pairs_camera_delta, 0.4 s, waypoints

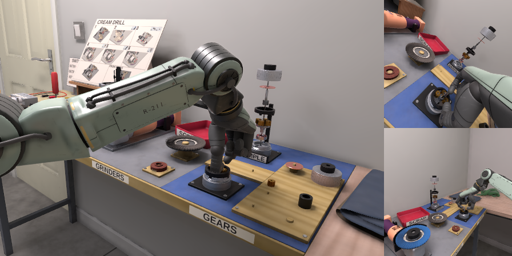R 73 89 666, -4 95 30, 50 -24 83, 12, tips 22 34 129, 23 78 130, 8 52 81, -13 49 72. Base. Camera 324, 5 -95 -30

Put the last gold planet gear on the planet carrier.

position x=+5 y=-15 z=-8 rotation rx=+0.0 ry=+0.0 rz=+0.0 grip=+2 thumb thumb_x=+0 thumb_y=-2 thumb_z=+0 index index_x=+0 index_y=+2 index_z=+0 middle middle_x=-1 middle_y=+0 middle_z=+8 ring ring_x=+0 ring_y=-1 ring_z=+8
